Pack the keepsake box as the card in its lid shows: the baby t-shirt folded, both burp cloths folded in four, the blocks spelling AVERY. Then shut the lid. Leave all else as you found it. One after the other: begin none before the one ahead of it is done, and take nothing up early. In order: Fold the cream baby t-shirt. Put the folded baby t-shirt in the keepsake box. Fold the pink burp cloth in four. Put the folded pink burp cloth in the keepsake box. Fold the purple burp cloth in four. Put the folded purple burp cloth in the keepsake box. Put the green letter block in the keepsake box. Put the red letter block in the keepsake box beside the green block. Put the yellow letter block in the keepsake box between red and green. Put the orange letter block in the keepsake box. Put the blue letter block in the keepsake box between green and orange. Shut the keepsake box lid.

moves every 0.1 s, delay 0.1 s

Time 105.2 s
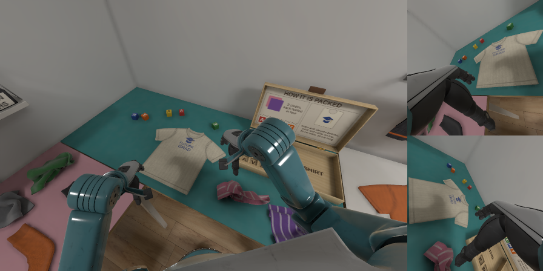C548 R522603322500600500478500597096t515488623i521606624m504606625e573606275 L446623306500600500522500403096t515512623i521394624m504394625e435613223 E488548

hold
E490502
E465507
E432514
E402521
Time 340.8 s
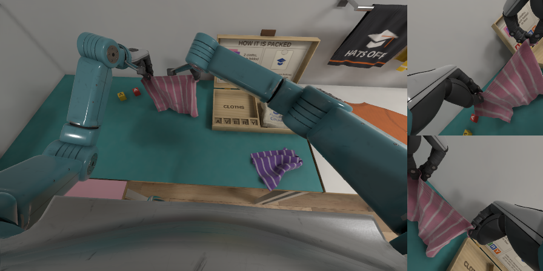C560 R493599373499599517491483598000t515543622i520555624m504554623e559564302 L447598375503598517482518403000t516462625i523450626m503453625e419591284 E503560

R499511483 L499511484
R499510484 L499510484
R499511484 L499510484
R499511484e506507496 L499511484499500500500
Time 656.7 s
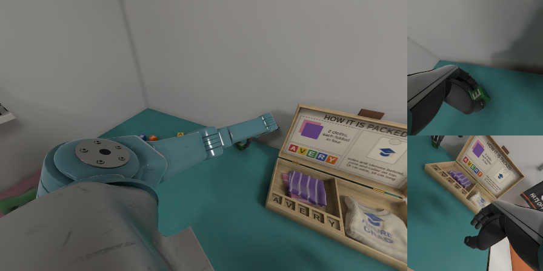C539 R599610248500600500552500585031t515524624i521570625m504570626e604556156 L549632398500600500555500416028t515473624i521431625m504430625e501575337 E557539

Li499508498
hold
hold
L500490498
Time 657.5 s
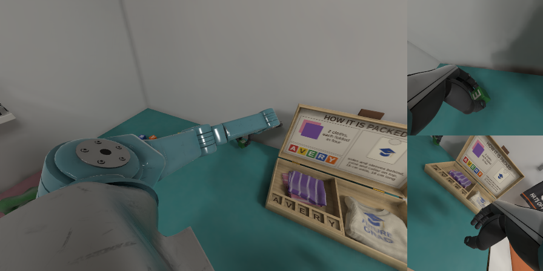C539 R599610248500600500552500585031t515524624i521570625m504570626e604556156 L549624395500600500549500413028t515474624i521432625m504431625e497575340 E557539

L501482484499515500500
L502484483500515500500
L502487481500515501500
L503490481499515501500
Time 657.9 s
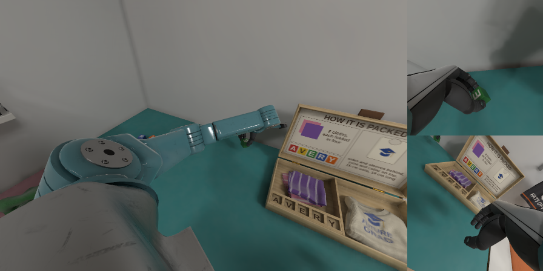C539 R599610248500600500552500585031t515524624i521570625m504570626e604556156 L550617388501600500528500404028t515474624i521432625m504431625e488577342 E557539

L504494481499516500500
L505496481500516500500
L506497481500516500500
L506498481499517500500
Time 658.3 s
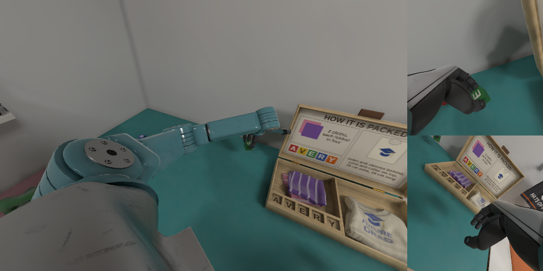C539 R599610248500600500552500585031t515524624i521570625m504570626e604556156 L552614379500600501505501400028t515474624i521432625m504431625e482578344 E557539

L506499481499517500500
L506499481500517500500
L506498481500516500500t500488497i500507499e490498504
L506498481499516500500
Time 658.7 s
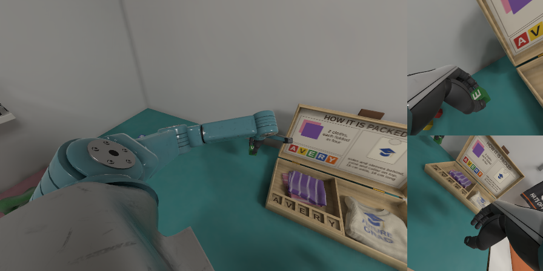C539 R599610248500600500552500585031t515524624i521570625m504570626e604556156 L555613371500600500479500402028t515474624i521432625m504431625e477578344 E557539

L506498480499517500500
L506498480500517500500
L506498481500517500500
L506499481499516500500
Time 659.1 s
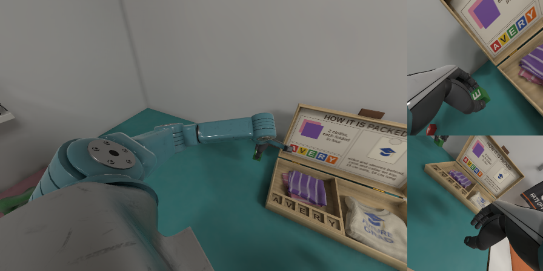C539 R599609248500600500552500585031t515524624i521570625m504570626e604556156 L557612363500600500456500410028t515474624i521432625m504431625e474577345 E557539

L505499481499516500500
L505498480500517500500
L506498480500517499500
L506498481500516499500
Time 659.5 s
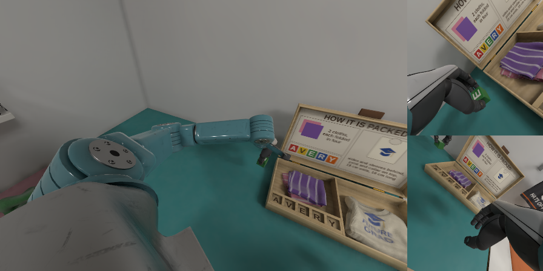C539 R599609248500600500552500585031t515524624i521570625m504570626e604556156 L560611354500600500435500424028t515474624i521432625m504431625e472577345 E557539

L506498481500516500500
L506499481500517500500
L507499481499517500500
L508500482499516500500
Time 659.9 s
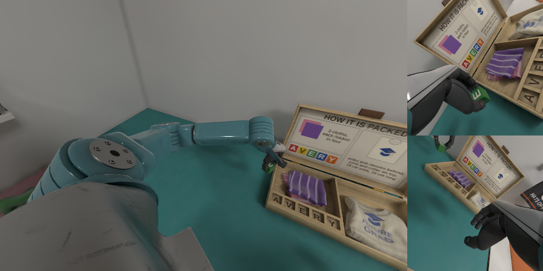C539 R599609248500600500552500585031t515524624i521570625m504570626e604556156 L562611346500600500418500443028t515474624i521432625m504431625e471577346 E557539

L510501483500516500500
L511502483500516500500
L512502483500516500500e508497500
L512502483500516500500
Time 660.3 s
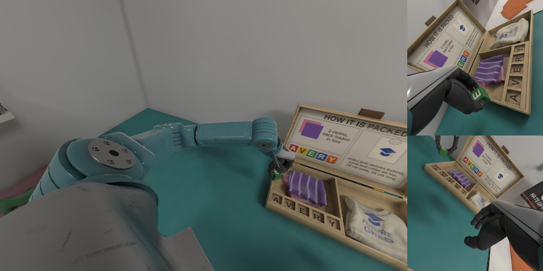C539 R599609248500600500552500585031t515524624i521570625m504570626e604556156 L567611338500600500407500464028t515474624i521432625m504431625e473577345 E557539

L511501484500516500500
L511502484499516500500
L512502484499516500500
L512502483500515500500
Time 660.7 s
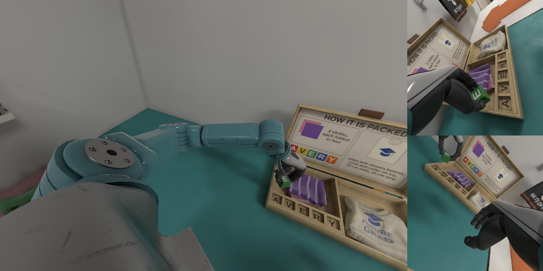C539 R599610248500600500552500585031t515524624i521570625m504570626e604556156 L572612331500600500401500488028t515474624i521432625m504431625e478576345 E557539

L511502483500515500500
L511502484500516499500
L512502484500516499500
L512502483500516500500t502488497
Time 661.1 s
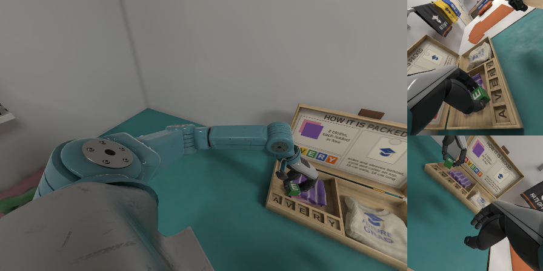C539 R599610248500600500552500585031t515524624i521570625m504570626e604556156 L577613324500600500401500511028t515474624i521432625m504431625e483577344 E557539

L511503483500516500500
L511504485500516500500
L510508486500515500500
L509513487500514500500
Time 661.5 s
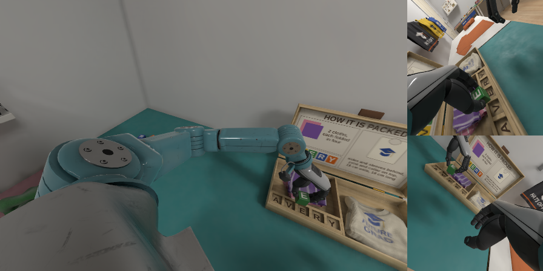C539 R599609248500600500552500585031t515524624i521570625m504570626e604556156 L582615317500600500406500535028t516474624i521431626m504431625e490577341 E557539

L508516490500511500500
L505512494500506500500
hold
hold
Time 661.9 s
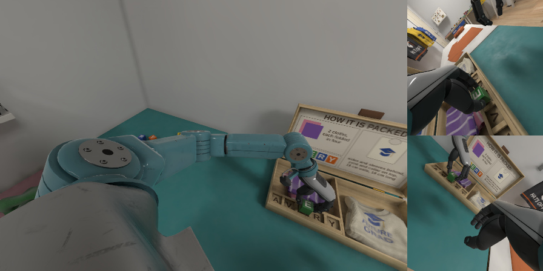C539 R599610248500600500552500585031t515524624i521570625m504570626e604556156 L585620313500600500412500547028t516474624i521431626m504431625e494579338 E557539

hold
E492501
E468505
E436511
E404516
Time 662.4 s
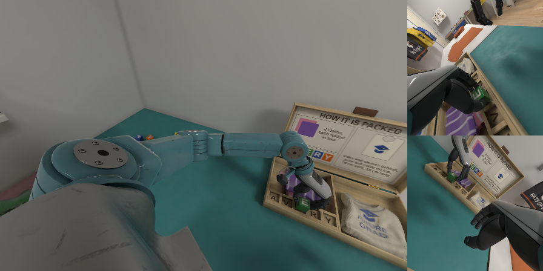C539 R598609253500600500549500587031t515524624i521570625m504570626e607556161 L581620317500600500410500543028t516474624i521431626m504431625e490579338 E554539

E382520
E376521
E386520
E413515
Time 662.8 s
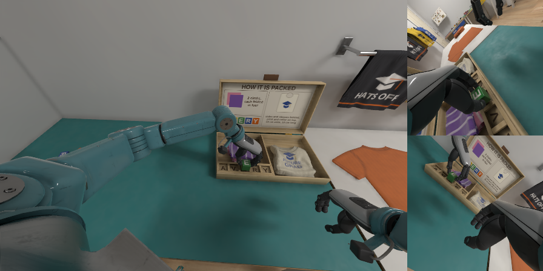C543 R577608295500600500504500600031t515524624i521570625m504570626e627554217 L533619344500600500400500498028t516474624i521431626m504431625e442577322 E527544

L500500500500501500500 E448509
hold
hold
hold
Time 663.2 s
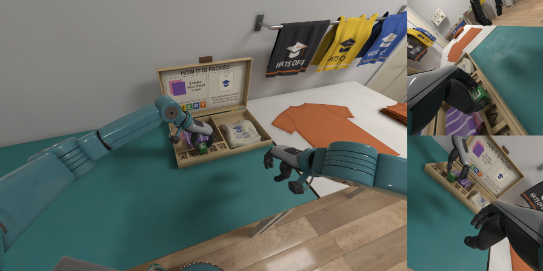C546 R555607315500600500474500597031t515524624i521570625m504570626e625553255 L498618350500600500405500469028t516474624i521431626m504431625e418576302 E510547

hold
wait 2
L501502501
L501505502499499500500
L501504502t500488497i500508498m500503499
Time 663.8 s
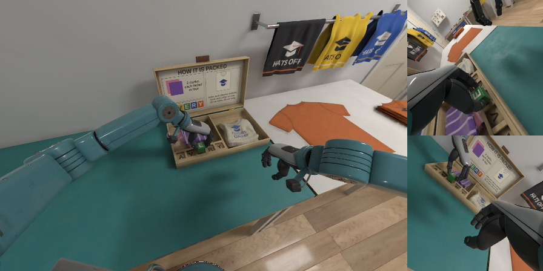C547 R554607315500600500473500596031t515524624i521570625m504570626e625553256 L497618350500600500405500468028t516474624i521431626m504431625e418576301 E510547

hold
L500500500
hold
L500501500
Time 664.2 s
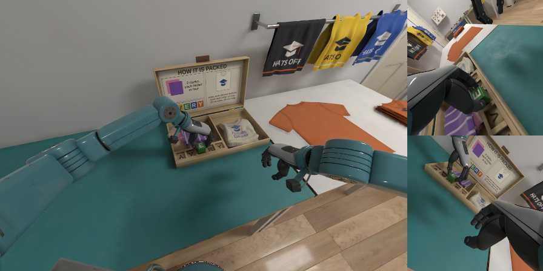C547 R554607315500600500473500596031t515524624i521570625m504570626e625553256 L497619350500600499406500467028t515474624i521432625m504431625e418576301 E510547

L500502500
L500504500
L500505500
L500500501
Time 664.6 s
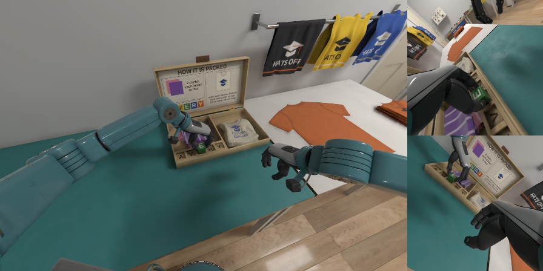C547 R554607315500600500473500596031t515524624i521570625m504570626e625553257 L497619350500600499406500467028t515474624i521432625m504431625e418577301 E510547

L500499501
hold
hold
hold
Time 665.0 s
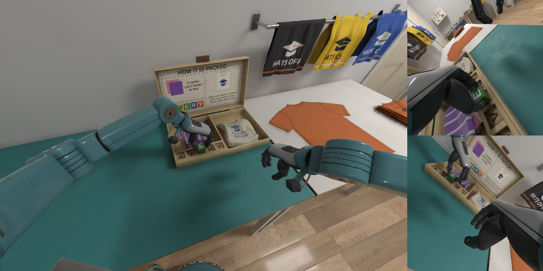C547 R554607315500600500473500596031t515524624i521570625m504570626e625553256 L497619350500600499406500467028t515474624i522432625m504431625e418577301 E510547

hold
L501499499501500499500
L501498498
hold
hold
